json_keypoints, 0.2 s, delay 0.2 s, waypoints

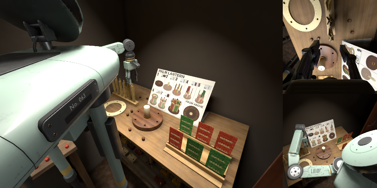R 668 -67 233, 0 -1 -100, 81 -59 0, 52. Base. Camera -148 -327 631, 83 21 -52, 20 -98 -7
{"arm": {"points": [668.3, -66.1, 353.3, 638.7, -45.6, 233.2, 697.2, -88.0, 233.3]}, "base": [0.0, 0.0, 0.000]}

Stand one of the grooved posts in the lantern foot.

{"arm": {"points": [680.2, -56.0, 349.8, 649.1, -37.3, 230.0, 710.5, -74.1, 229.6]}, "base": [-0.1, 0.0, 0.000]}
